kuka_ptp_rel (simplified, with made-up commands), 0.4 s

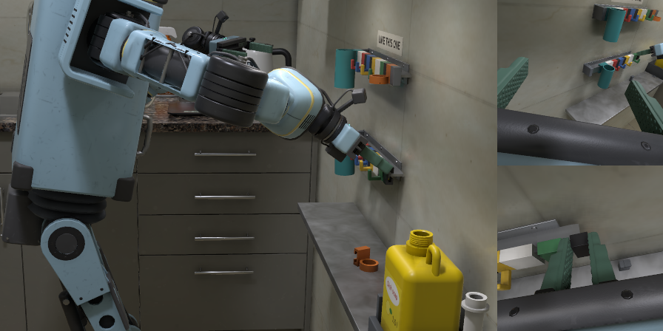R joints 81 71 -88 122 19 -64 -95, 519 -378 211, 79 -20 -58, -23 -97 1, 19. L joints 21 39 13 121 -82 58 -40, 456 264 370, 59 -80 -7, -80 -59 -9, 110. Torso joints 503. Base. Camera -166 -1626 572, 30 92 -25, 95 -30 2

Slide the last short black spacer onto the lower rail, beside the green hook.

R: PTP_REL {A1 1.34, A2 -2.74, A3 -1.22, A4 0.11, A5 -0.14, A6 -2.63, A7 1.25}
R: GRIP(0.0)
L: PTP_REL {A1 -0.05, A2 0.01, A3 0.06, A4 0.08, A5 0.01, A6 -0.01, A7 0.03}
